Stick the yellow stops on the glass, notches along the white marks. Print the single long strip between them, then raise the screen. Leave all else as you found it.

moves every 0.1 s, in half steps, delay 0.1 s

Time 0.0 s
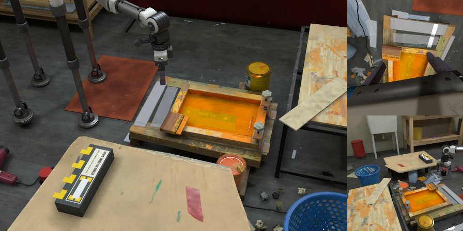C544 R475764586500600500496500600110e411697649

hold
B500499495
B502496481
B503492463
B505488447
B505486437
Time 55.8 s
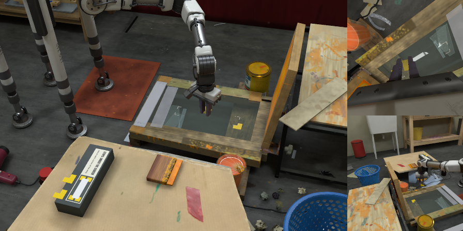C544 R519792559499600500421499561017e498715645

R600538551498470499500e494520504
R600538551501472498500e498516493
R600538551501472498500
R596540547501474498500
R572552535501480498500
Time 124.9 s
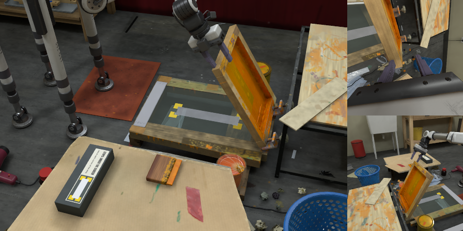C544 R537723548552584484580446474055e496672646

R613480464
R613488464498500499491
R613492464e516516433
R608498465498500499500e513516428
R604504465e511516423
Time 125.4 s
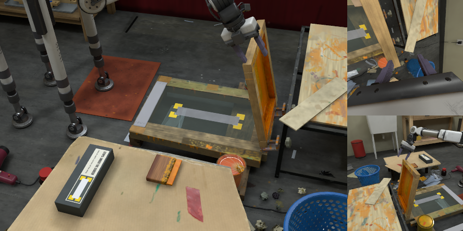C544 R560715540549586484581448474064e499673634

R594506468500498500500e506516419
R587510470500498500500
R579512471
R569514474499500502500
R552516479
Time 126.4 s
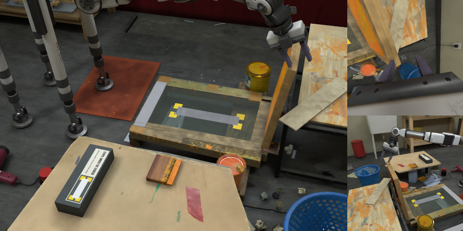C544 R591714531548586485582450473054e498679600

R498500495
R495488496
R477474500
R455466513498498499509e509470563
R427474525e508466601
R406486532500500500527
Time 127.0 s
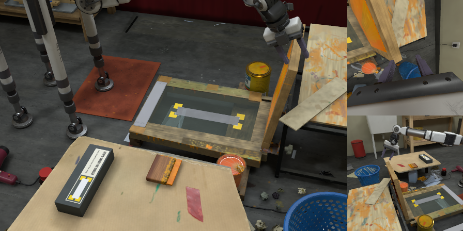C544 R587710531548586485582449474055e499676606

R392498533
R392500533501500503527
R400502530e490480575
R414500526501500503514e486476561
R436502519e489482543
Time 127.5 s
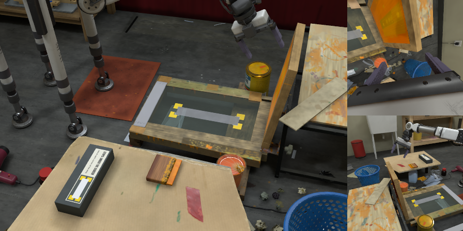C544 R563708539549586485582449474105e498670630

R459504513e495496526
R479502505
hold
hold
hold
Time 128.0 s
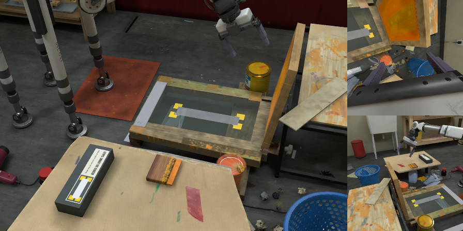C544 R553708542548587485583450474110e497668636

R494510504
R483524511501500503491
R467548522502500507500
R453570530502500511486e499524538
R441588538503500514500e497526544
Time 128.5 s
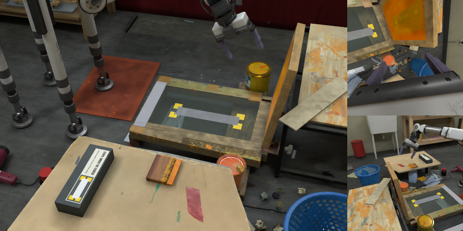C544 R547716546544589486585453474096e497671641

R436594543505500515496
R431598543505500515500
R431600543505500517490
R431598543505500517500e495538537
R433598544505500517496e493536536
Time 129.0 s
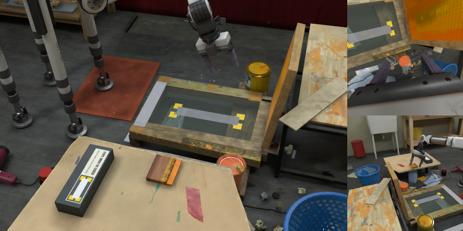C544 R532738556534593489589464472082e497679650

R434596542505500515500e493536531
R433598544505500515495
R431596543505500515500
R431596543503500516491
R431596543505500517500e489548530
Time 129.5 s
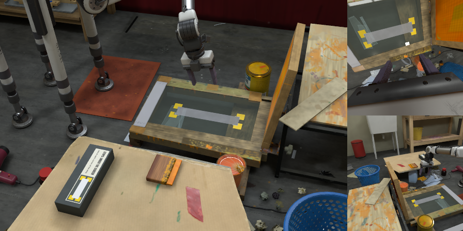C544 R515763567522597493593477471066e495689659

R433596544505500515495
R433596544505500515500e487544525
R431598543505500515496e485550522
R432594541505500515500e485550518
R434594540503500514495e483550517
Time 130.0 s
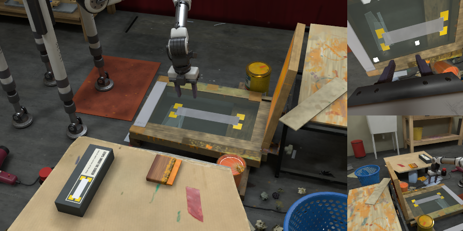C544 R498787578509600497595490470055e491701666

R445590535502498511500e484546515
R456588527503500510500
R469580516
R477572511
R485556505
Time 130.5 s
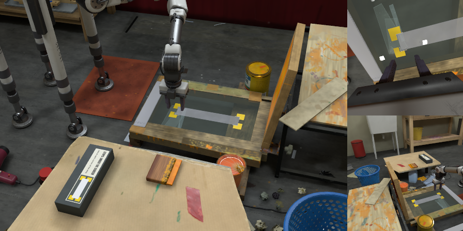C544 R486809584501600500595498470050e488714668

R490540503
R496522501
hold
hold
hold
R498506499
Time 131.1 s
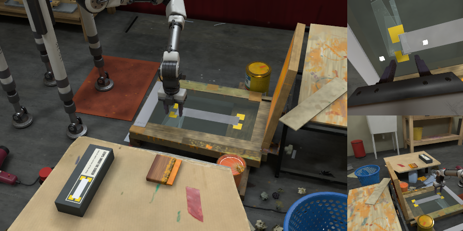C544 R484816585502600500595498470050e487719667

R497512501
R497518501
R497516501
R500512500
R504504499
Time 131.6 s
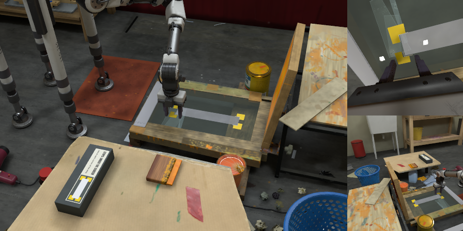C544 R484819585501600500595499470050e486721667

R507502498
R510502497
R512502496
R511502498
hold
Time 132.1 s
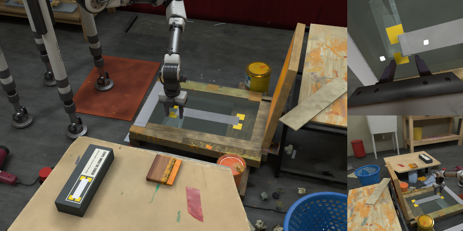C544 R485819585501600500595499470050e487721667

hold
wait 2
R498498499
R498494499
R498488499
R497488501500500500465
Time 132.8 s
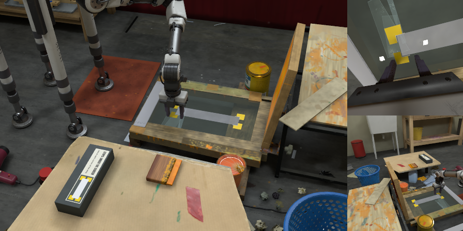C544 R485819585502600500595498470050e487721667

R493492502
R489496502501498503500
hold
R496500501
R498500499
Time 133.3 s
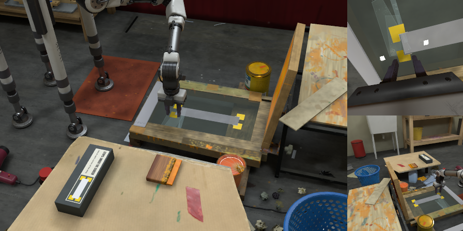C544 R484817585500600500596500471023e487720667

hold
hold
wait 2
R500506500
R500512500
R500516500
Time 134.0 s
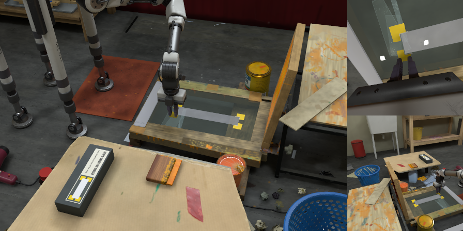C544 R483817585500600500596500471015e487720667

R500518500
R500518500
R500520500
hold
hold
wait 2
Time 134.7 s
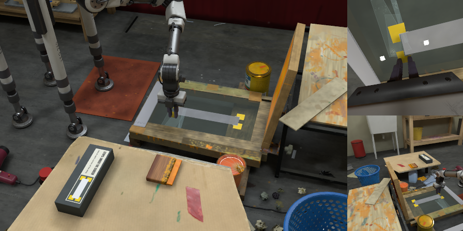C544 R483819585500600500596500471015e486722667

hold
R500510500
R500502500e504492499
R500492500e504488501
R502484501500502500535
R506486500498500499500
R511494500499500497500
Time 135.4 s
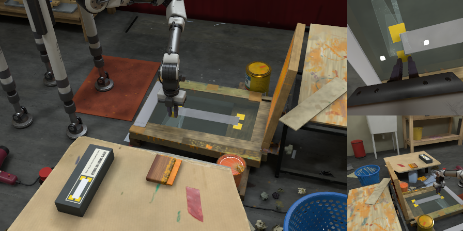C544 R484818585500600500596500471015e487720667

hold
hold
hold
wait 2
R500506500
R500510500
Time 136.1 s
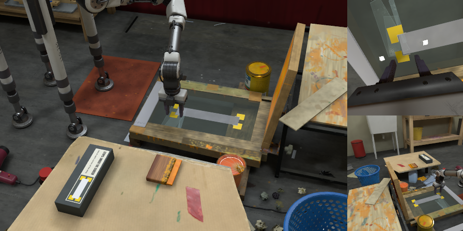C544 R485817585501600500596499471050e487719667

R500514500
R500512500
R503508499
hold
R505502498
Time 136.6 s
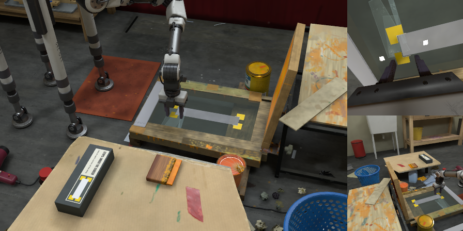C544 R485819585501600500596499471050e487721666

R507502498
hold
R505502498499500497500
hold
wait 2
R501494503
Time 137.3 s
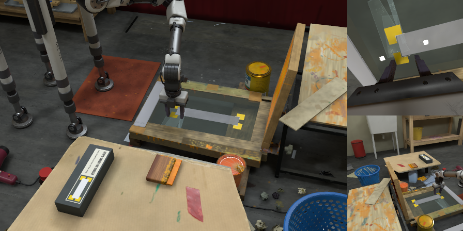C544 R485819585501600500596499470050e487721666

R501486509499500497489
R502484524500500500500
R506492541500500500480
R509498550
R511500553500500500483
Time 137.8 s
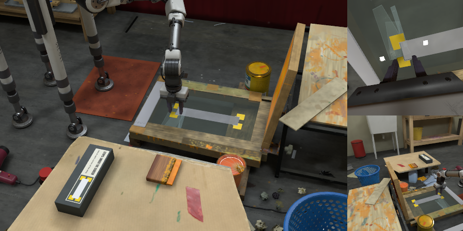C544 R486817590501600500596499470031e485718670

R509498550501500503500
R509498550501500503495
R508500543
R507500532
R504500518
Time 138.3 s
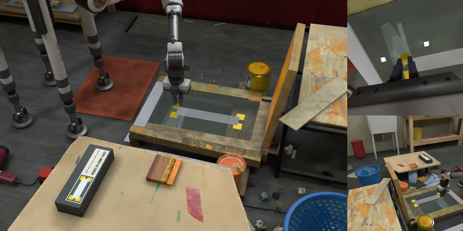C544 R489817603500600500595500470015e479712681

hold
hold
hold
R501506498
R501510498
R500516500
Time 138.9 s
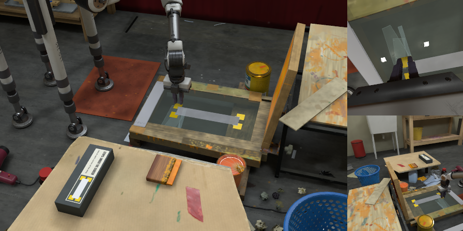C544 R489817604500600500596500470015e479712681

R500518500
R500518500
R500518500
hold
hold
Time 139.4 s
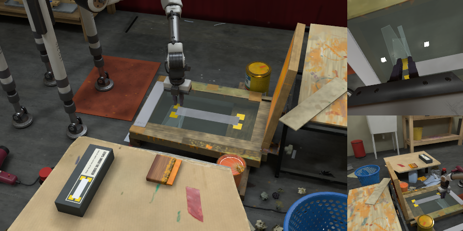C544 R489819604500600500595500470015e479714681

hold
R500506500
R503496499e505490498
R519482494
R541474487
R571480479
R595492473
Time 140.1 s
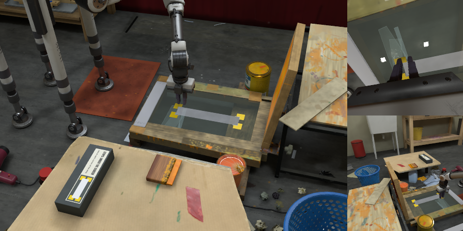C544 R494816602500600500596500470015e481711679

R607498469
R608500467
R608500467e536504443
R609500469
R609500469
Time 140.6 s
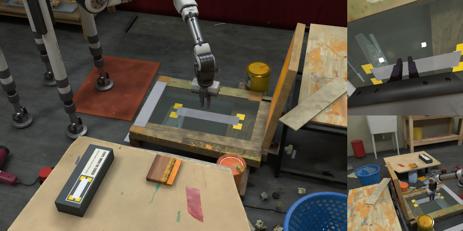C544 R524816593500600500596500470015e490712665

R607500469
R608500467e525516430
R605500468e526516422
R591504473e520516427
R571510479e512520438
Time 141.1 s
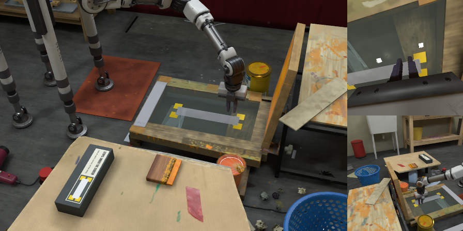C544 R548816586500600500596500470015e496716650

R543518488e505520457
R518526496e500518477
R502526501
R500522500
R500518500
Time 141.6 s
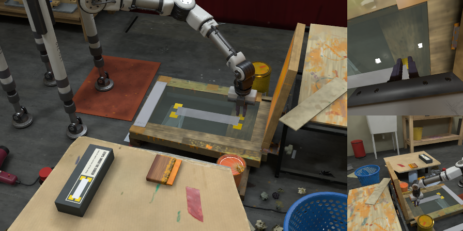C544 R555819584500600500596500470015e497720640

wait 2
R500508500
R499496497
R496484488
R494474476
R488478462
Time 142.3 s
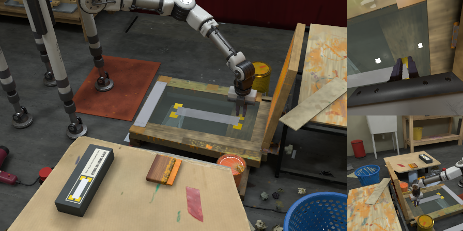C544 R555818583500600500596500470015e497720640

R485492448
R481500440e507498462
R481502440e505498462
R485504448e504500465
R488512457
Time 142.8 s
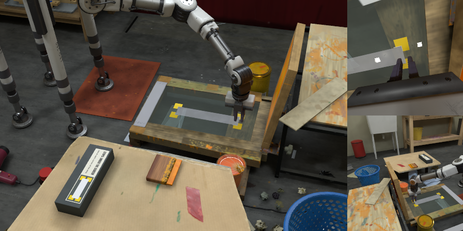C544 R551816569500600500596500470015e499718632

R492520476
R495524490
R501524498
R500520500
hold
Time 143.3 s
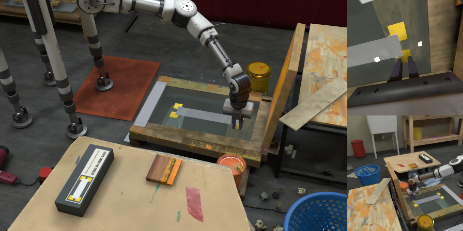C544 R549819565500600500596500471015e498721628

R500518500
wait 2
R500506500
R500492500
R498468499
R495444496498500499509e508462520
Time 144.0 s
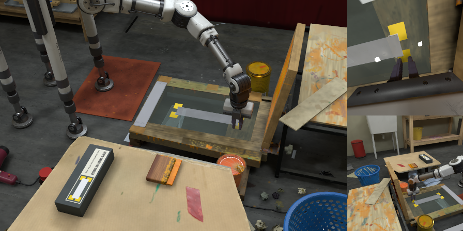C544 R549819565500600500596500470015e499721629

R478428490e510450525
R458426481500500500523e508448526
R438426471e506452524
R428428463500500500516e505456517
R421430461e505454510
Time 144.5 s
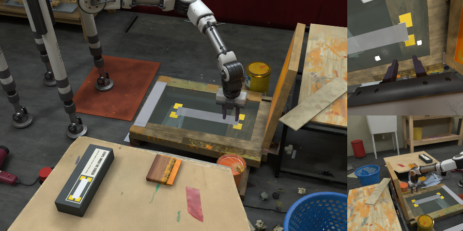C544 R538799559501600500596499471052e501708636

R420432458499500502514
R419432460501500503500
R421432461501500503510
R426436463
R435446468500500500504e503466486
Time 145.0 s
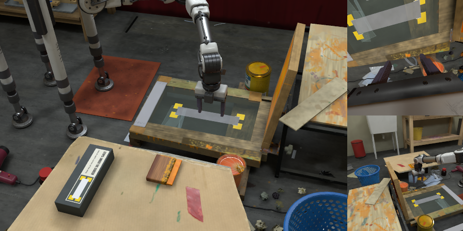C544 R520783550500600500596500471076e501700636

R453460477e502472488
R471474485
R488490493
hold
R500500500
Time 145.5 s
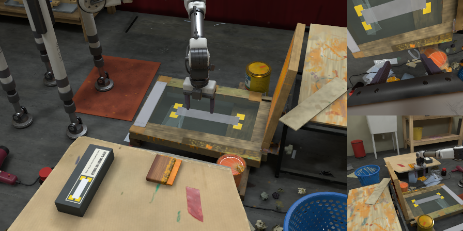C544 R511776546501600500596499471080e502694633

hold
hold
hold
hold
hold
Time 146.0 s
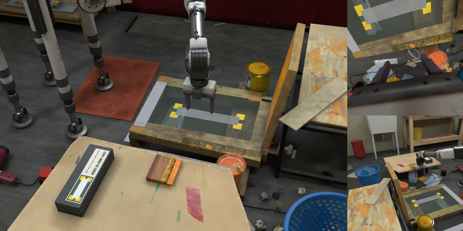C544 R511776546500600500596500471080e502694633

hold
hold
hold
hold
hold
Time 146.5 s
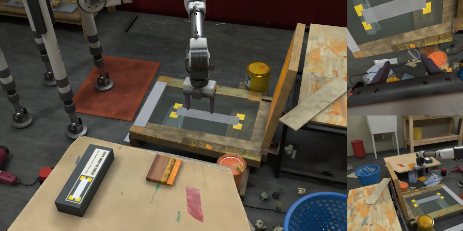C544 R511776546500600500596500471080e502694633

done
